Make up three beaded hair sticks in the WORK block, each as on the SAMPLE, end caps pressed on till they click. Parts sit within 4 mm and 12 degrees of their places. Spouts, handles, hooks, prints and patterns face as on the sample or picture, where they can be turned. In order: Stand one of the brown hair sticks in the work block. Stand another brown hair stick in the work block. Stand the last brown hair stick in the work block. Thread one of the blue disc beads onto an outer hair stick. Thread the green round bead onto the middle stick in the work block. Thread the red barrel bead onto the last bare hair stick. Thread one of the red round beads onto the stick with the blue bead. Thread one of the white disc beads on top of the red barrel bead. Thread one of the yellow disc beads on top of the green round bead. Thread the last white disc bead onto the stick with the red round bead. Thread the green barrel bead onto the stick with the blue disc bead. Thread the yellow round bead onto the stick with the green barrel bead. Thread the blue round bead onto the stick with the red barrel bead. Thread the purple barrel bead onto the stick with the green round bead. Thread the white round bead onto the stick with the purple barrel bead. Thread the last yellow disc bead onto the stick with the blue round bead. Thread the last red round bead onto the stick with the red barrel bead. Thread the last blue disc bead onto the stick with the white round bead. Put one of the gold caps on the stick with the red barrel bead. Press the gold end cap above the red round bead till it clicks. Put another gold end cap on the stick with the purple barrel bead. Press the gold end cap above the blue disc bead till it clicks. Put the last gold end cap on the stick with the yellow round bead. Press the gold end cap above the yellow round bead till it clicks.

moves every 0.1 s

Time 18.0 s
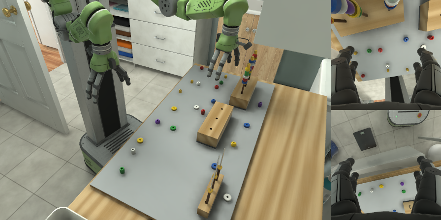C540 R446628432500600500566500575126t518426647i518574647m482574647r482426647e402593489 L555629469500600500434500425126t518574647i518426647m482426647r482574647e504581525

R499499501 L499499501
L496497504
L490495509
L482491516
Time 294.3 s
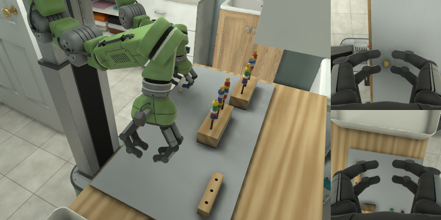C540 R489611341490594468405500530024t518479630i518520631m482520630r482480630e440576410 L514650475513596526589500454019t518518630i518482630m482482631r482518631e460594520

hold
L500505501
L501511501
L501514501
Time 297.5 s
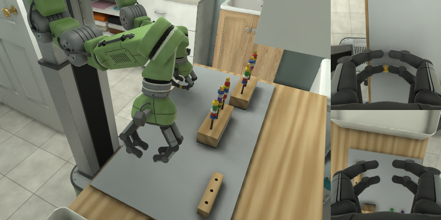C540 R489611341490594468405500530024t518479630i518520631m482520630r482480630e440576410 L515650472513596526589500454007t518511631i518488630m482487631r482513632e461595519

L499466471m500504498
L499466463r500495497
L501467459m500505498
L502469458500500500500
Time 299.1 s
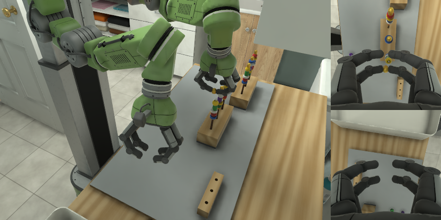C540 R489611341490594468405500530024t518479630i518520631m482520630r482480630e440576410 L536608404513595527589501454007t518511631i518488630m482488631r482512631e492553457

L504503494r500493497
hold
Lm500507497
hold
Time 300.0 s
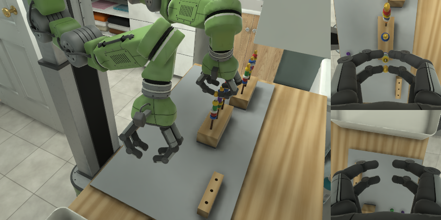C540 R489611341490594468405500530024t518479630i518520631m482520630r482480630e440576410 L537609403513596526589500454007t518511631i518488630m482488631r482512631e493554456

hold
hold
L500503505
L502506508m500508496
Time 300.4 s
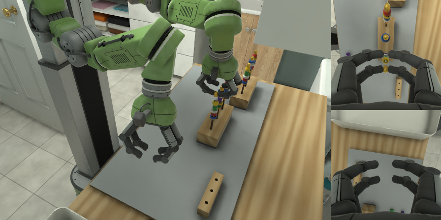C540 R489611341490594468405500530024t518479630i518520631m482520630r482480630e440576410 L537610404513596526589500454007t518511631i518488630m482488631r482512631e493555456

L502506508
L502505506r500492496
L501506505
L500505503
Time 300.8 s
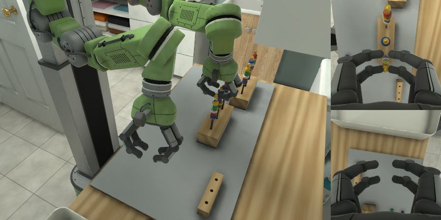C540 R489611341490594468405500530024t518479630i518520631m482520630r482480630e440576410 L538613405513596526589500454007t518511631i518488630m482488631r482512631e493557458

L499505502
L499505502
hold
hold
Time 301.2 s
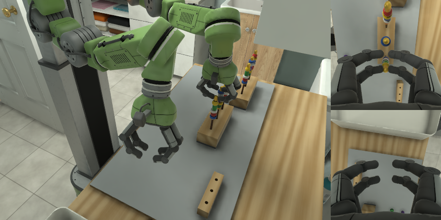C540 R489611341490594468405500530024t518479630i518520631m482520630r482480630e440576410 L538615405513596526589500454007t518511631i518488630m482488631r482512631e493559458

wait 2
Lm500508496
Lr500491496
L499498502
hold
Lr500491495
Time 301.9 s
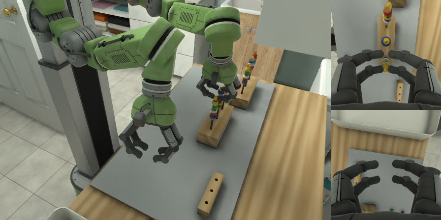C540 R489611341490594468405500530024t518479630i518520631m482520630r482480630e440576410 L538615406513596526589500454007t518511631i518488630m482488631r482512631e493559458

hold
hold
Lt500503500i500497501m500506496r500495496
Lt500505500i500495500m500503496r500497496
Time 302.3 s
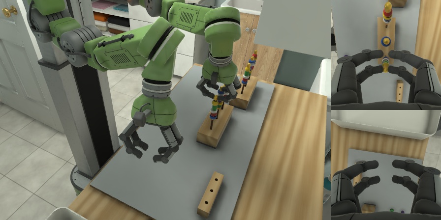C540 R489611341490594468405500530024t518479630i518520631m482520630r482480630e440576410 L538615406513596526589500454010t518513631i518487631m482488630r482512630e493559458

Li500496500m500502496r500498496
Lm500501497r500499497
Lm500501498
Lm500500499r500500499
Lm500499500
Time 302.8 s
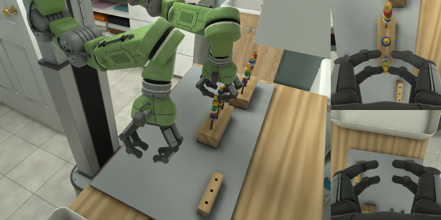C540 R489611341490594468405500530024t518479630i518520631m482520630r482480630e440576410 L538615406513596526589500454016t518516631i518484631m482487628r482513628e493559458

Lm500499501r500501501
hold
Lm500499502r500502502
Lm500498502r500502502
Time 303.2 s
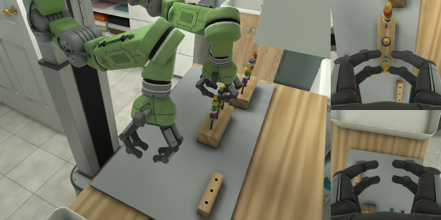C540 R489611341490594468405500530024t518479630i518520631m482520630r482480630e440576410 L538615406513596526589500454017t518516631i518484631m482485629r482514629e493559458

hold
hold
L500495502499500500500r500501500
L500491502497500501500
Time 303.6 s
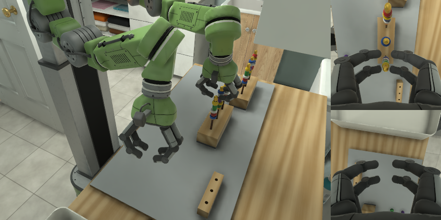C540 R489611341490594468405500530024t518479630i518520631m482520630r482480630e440576410 L538613406513596525589500454017t518516631i518484631m482484631r482516630e493558458

L500492502495500502500
L499495502494500503500
L499497502494500504500
L500497502494500504500
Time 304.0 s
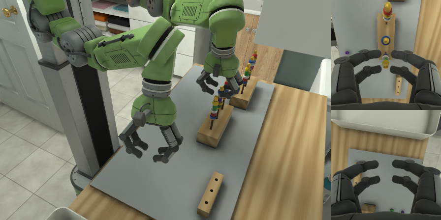C540 R489611341490594468405500530024t518479630i518520631m482520630r482480630e440576410 L538612405508598517589500454017t518516631i518484631m482484631r482516630e494560461

L500497501493500504500
L499497501493500503500
L499497502493500503500
L499496503493500504500
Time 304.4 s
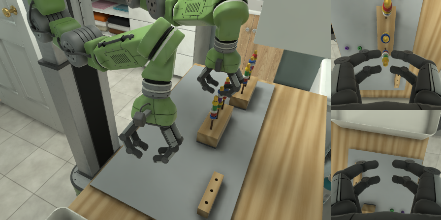C540 R489611341490594468405500530024t518479630i518520631m482520630r482480630e440576410 L538611405504600507589500454017t518516631i518484631m482484631r482516630e495563465

L499497502494500504500
L500497502495500502500
L500498502497500501500
hold
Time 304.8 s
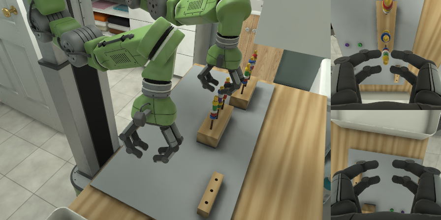C540 R489611341490594468405500530024t518479630i518520631m482520630r482480630e440576410 L538610405500600500589500454017t518516631i518484631m482484631r482516630e495565468

hold
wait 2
L500501502t500495500i500505500m500505500r500495500
hold
L500502502t500495500i500505500m500505500r500495500
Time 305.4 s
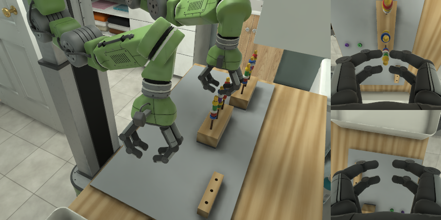C540 R489611341490594468405500530024t518479630i518520631m482520630r482480630e440576410 L538610405500600500589500454010t518513631i518487631m482487631r482513630e495565468

L499502501t500497500i500505500m500505500r500495500
L499502501t500497500i500505500m500505500r500495500
L499501502t500497500i500505500m500505500r500495500
L499502502t500496500i500505500m500505500r500495500
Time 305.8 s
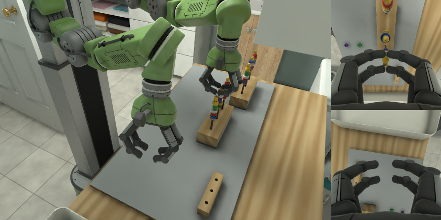C540 R489611341490594468405500530024t518479630i518520631m482520630r482480630e440576410 L538612405500600500589500454000t518509631i518493631m482493631r482508630e495566468

L499503502t500496500
L500506502t500498498i500504497m500505497r500496497
L500509502t500498498i500505497m500505497r500495497
L499510502
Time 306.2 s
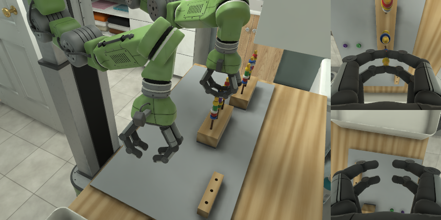C540 R489611341490594468405500530024t518479630i518520631m482520630r482480630e440576410 L538613405501600500589499454000t518507630i518494630m482495630r482506630e495567468

L499512502
L499515503
L500517503m500504500r500496500
L500519503
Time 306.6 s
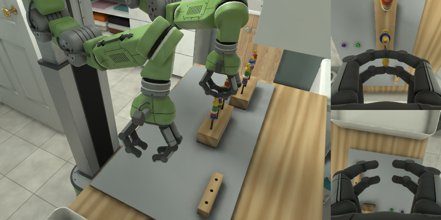C540 R488610341490594468405500530024t518479630i518520631m482520630r482480630e440576410 L538614404501600498589498454000t518507630i518495630m482494628r482507627e495568468

L499522504i500503498m500504501
Lm500504502r500496502
hold
Lt500499499
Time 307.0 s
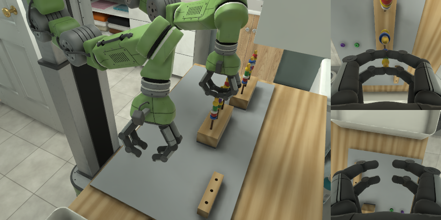C540 R488610341490594468405500530024t518479630i518520631m482520630r482480630e440576410 L538615404501600497589498454000t518507630i518495630m482494626r482507626e496569468

hold
L499519504
L499515504
L499509504
L499503503
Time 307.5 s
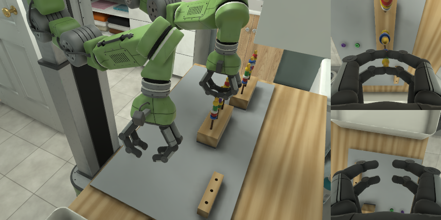C540 R488611341490594468405500530024t518479630i518520631m482520630r482480630e440576410 L538614405501600498589499454000t518507630i518495630m482494627r482507627e496569468

L498498503
L498498503
L498498503501500500500r500497500
hold
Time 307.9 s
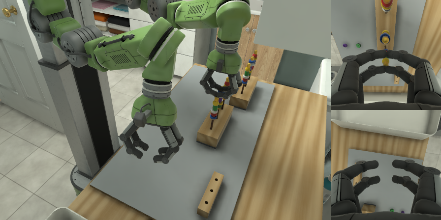C540 R489611341490594468405500530024t518479630i518520631m482520630r482480630e440576410 L538613405500600500589500454000t518507630i518495630m482494630r482506630e495567468

L498498502i500502499m500503499
L499498502t500499499
L500497501
L500497501m500503498r500497498
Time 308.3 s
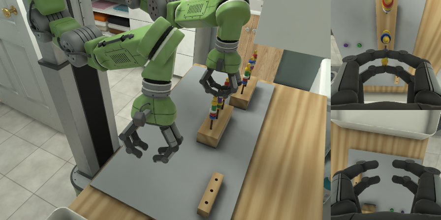C540 R489611341490594468405500530024t518479630i518520631m482520630r482480630e440576410 L538613405500600500589500454000t518508630i518495630m482494631r482507631e495567468

L500497502
L499496502t500501500i500499499m500499499r500501499
L499495502t500506500i500492500m500493500r500507500
L499494502t500509500i500489500m500489500r500511500
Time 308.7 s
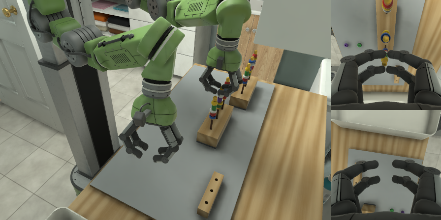C540 R489611341490594468405500530024t518479630i518520631m482520630r482480630e440576410 L538611405500600500589500454005t518511630i518490630m482490630r482510630e495566468

L499495502i500490501
hold
Li500498500r500501500
L500499501
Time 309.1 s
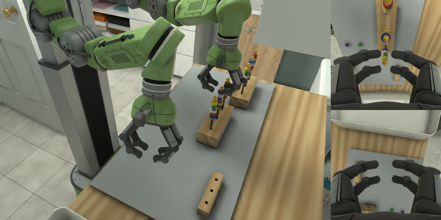C540 R489611341490594468405500530024t518479630i518520631m482520630r482480630e440576410 L538610405500600500589500454018t518517630i518483631m482483630r482517630e495565468

hold
Lt500499500m500501500
Li500501500r500499500
L498500501t500497500i500503500m500502500r500498500
L494502495t500495500i500505500m500505500r500496500
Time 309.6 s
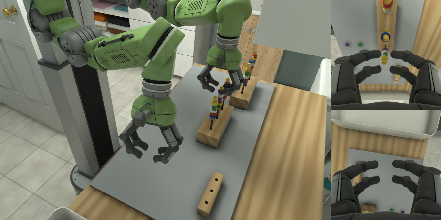C540 R489611341490594468405500530024t518479630i518520631m482520630r482480630e440576410 L537611404500600500589500454014t518515630i518485630m482484630r482516630e495565467

L490505489500502500500i500505500r500496500
L492503491500514500500t500497500i500505500m500505500r500496500
L496501497500528500500t500501500i500501500m500501500r500499500
L499499501500534500500t500495497i500509495m500509495r500491495
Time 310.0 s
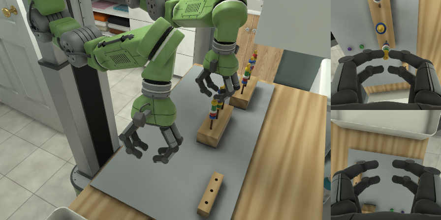C540 R489611341490594468405500530024t518479630i518520631m482520630r482480630e440576410 L535612401500600501572500431006t518512630i518490630m482489630r482512630e494564465

L500500503500532500500t500499500i500501500m500502500r500498500
L501505503499520500500t500497498i500506497m500506497r500495497
L501510503t500492495i500513492m500513492r500487493
L501511503t500500502i500497502m500498502r500502502
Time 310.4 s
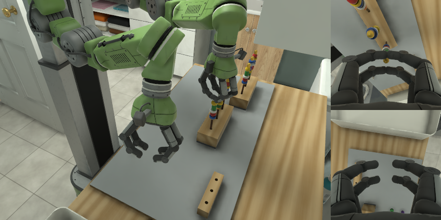C540 R489611341490594468405500530024t518479630i518520631m482520630r482480630e440576410 L535614401500600500553500415000t518508628i518496627m482494628r482507627e494565466

L502508503t500502503m500496503r500503503
L501504503
L501501503
L503499503
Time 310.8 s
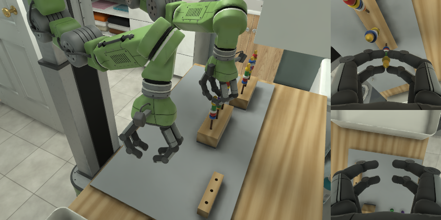C540 R489611341490594468405500530024t518479630i518520631m482520630r482480630e440576410 L536617402500600500554500416003t518510631i518491630m482491630r482509630e495566466

L505499503
L505499503
L504500504
hold
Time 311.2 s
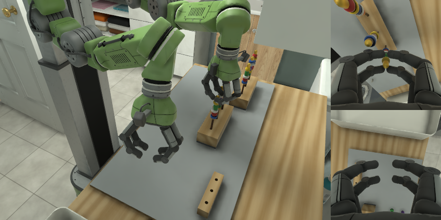C540 R489611341490594468405500530024t518479630i518520631m482520630r482480630e440576410 L538617403500600500554500416003t518510631i518491631m482491630r482509630e496566466

L499499502
L495499499
L491499496
L492499497
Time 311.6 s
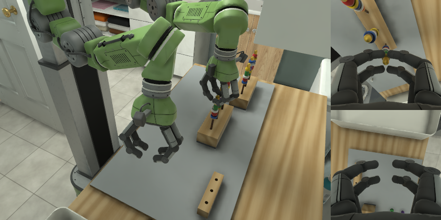C540 R489611341490594468405500530024t518479630i518520631m482520630r482480630e440576410 L536617401500600500554500416003t518510631i518491631m482491630r482509630e495566466

L495499499
L496499500
L497499500
L497500500
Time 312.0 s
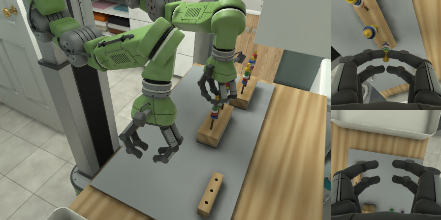C540 R489611341490594468405500530024t518479630i518520631m482520630r482480630e440576410 L535617400500600500554500416003t518510631i518491631m482491630r482509630e494566466

L497500500
L497499500
hold
L499499501
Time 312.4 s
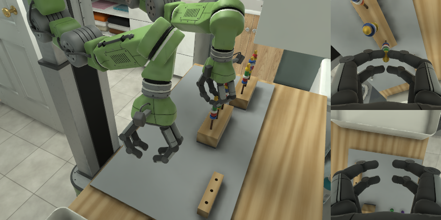C540 R489611341490594468405500530024t518479630i518520631m482520630r482480630e440576410 L534617400500600500554500416003t518510631i518491631m482491630r482509630e494566465

hold
L501498503
L502496504t500503500i500497500m500497500r500503500
L502491504t500506500i500493500m500493500r500507500
L502487504i500494500m500494500r500506500
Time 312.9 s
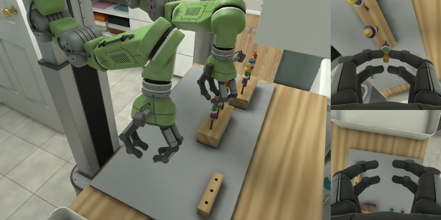C540 R489611341490594468405500530024t518479630i518520631m482520630r482480630e440576410 L535615400500600500554500416009t518513631i518488631m482488630r482512630e494565465

L508485507
L514487511
L511492509t500501500
hold
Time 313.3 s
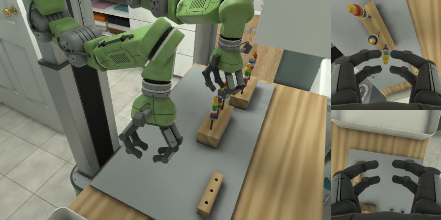C540 R489611341490594468405500530024t518479630i518520631m482520630r482480630e440576410 L539610403500600500554500416015t518516631i518484631m482484631r482516630e497562467

hold
hold
hold
hold
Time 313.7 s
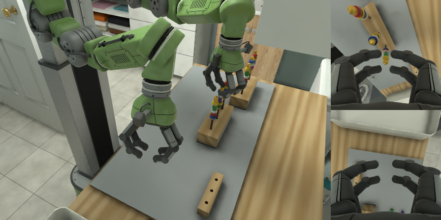C540 R489611341490594468405500530024t518479630i518520631m482520630r482480630e440576410 L539610403500600500554500416016t518516631i518484631m482484631r482516630e497562466

L502493509t500502500i500498500m500498500r500502500
L504488519
L508490533
L511496546
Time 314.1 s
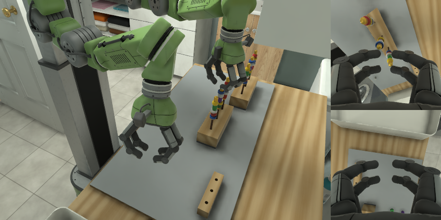C540 R489611341490594468405500530024t518479630i518520631m482520630r482480630e440576410 L542607411500600499554499416019t518518631i518482631m482482631r482518630e496562472

L512501552
L513504554
L513505553
L513506553
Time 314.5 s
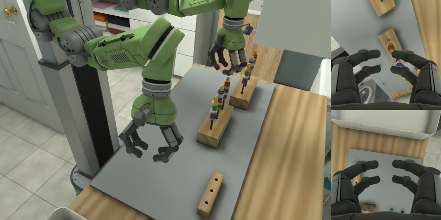C540 R489611341490594468405500530024t518479630i518520631m482520630r482480630e440576410 L547608433500600499554499416020t518518631i518482631m482482631r482518630e494566486

L513506553
L513506553
L513506553
L512505550
